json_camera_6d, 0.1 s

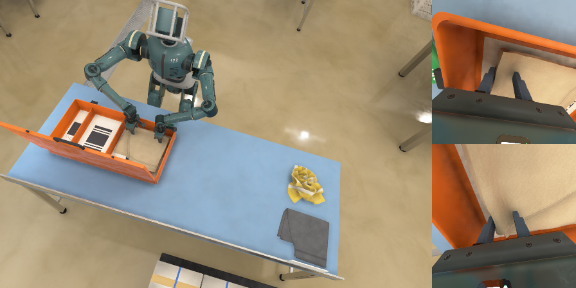R -535 -91 1757, -14 48 87, -26 83 -50, 38. L -357 -35 1755, -15 48 87, -26 83 -50, 39. Base. Camera 1599, 14 -48 -87
{"right": {"position": [-0.535, -0.091, 1.757], "rotation": [0.957, 0.290, -0.011, -0.256, 0.828, -0.499], "gripper": 0.038}, "left": {"position": [-0.357, -0.035, 1.755], "rotation": [0.955, 0.298, -0.004, -0.260, 0.826, -0.500], "gripper": 0.039}, "base": [0.000, 0.000, 0.000]}

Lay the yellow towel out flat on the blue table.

{"right": {"position": [-0.534, -0.095, 1.759], "rotation": [0.957, 0.289, -0.011, -0.256, 0.828, -0.499], "gripper": 0.042}, "left": {"position": [-0.356, -0.039, 1.757], "rotation": [0.955, 0.298, -0.004, -0.260, 0.826, -0.500], "gripper": 0.042}, "base": [0.000, 0.000, 0.000]}
